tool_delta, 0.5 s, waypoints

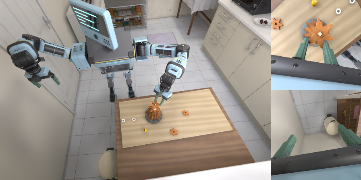R -582 617 497, 0 100 0, 99 0 16, 110. L 125 802 453, -23 94 -24, -72 0 69, 38. Base. Camera 1769, -4 82 57, 100 5 0

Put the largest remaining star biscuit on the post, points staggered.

R500500500 L485500541500500500495 B500500500
